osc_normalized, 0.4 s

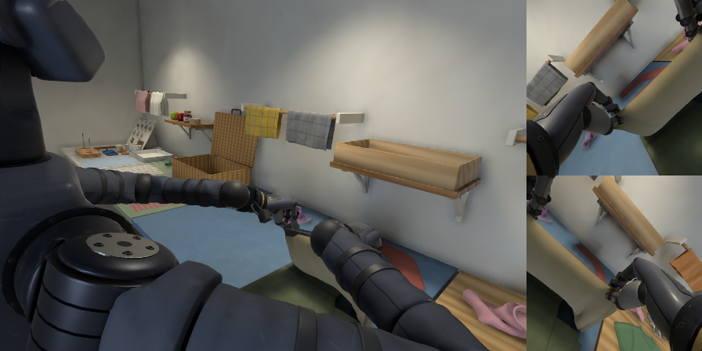R 613 -249 189, 49 -6 -87, 87 10 48, 2, tips 17 36 124, 21 54 127, 4 53 127, -13 47 122, -28 49 109. L 640 -33 186, 49 -6 -87, -82 31 -48, 1, tips 18 -35 125, 21 -52 126, 8 -50 127, -12 -47 122, -27 -49 110. Base. Camera -12 -469 556, 73 62 -27, 66 -75 5

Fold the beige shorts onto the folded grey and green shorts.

[-0.246, 0.033, -0.181, -0.013, -0.045, -0.001, 1.00, 0.000, 0.000, 0.000, 0.000, 0.000, 0.000, 0.000, 0.000, 0.000, 0.000, 0.000, 0.000, 0.000, 0.000, 0.000, -0.252, 0.033, -0.178, -0.001, -0.040, 0.000, 0.99, 0.000, 0.000, 0.000, 0.000, 0.000, 0.000, 0.000, 0.000, 0.000, 0.000, 0.000, 0.000, 0.000, 0.000, 0.000, 0.000, 0.000, 0.000]
